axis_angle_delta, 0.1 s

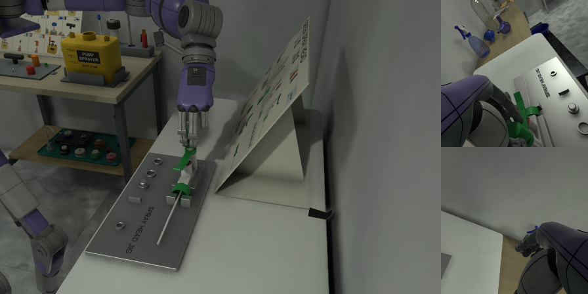R 520 -184 417, 0 0 -100, 100 0 0, 96, tips 15 -12 123, 21 106 124, 4 106 125, -13 107 122. L 591 171 113, 0 0 -100, -51 86 0, 18, tips 14 -31 124, 24 -63 125, 6 -64 125, -10 -43 56. Camera 950 -343 508, -41 72 -56, 86 51 3

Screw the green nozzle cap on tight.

right position: 0.0 0.0 0.0
left position: 0.0 0.0 -0.1; rotation: 0.04 0.01 1.00 13.4; gripper: 2.0; thumb: 0.1 0.2 0.0; index: 0.0 -0.1 0.0; middle: 0.0 -0.1 0.0; ring: 0.0 0.0 0.0
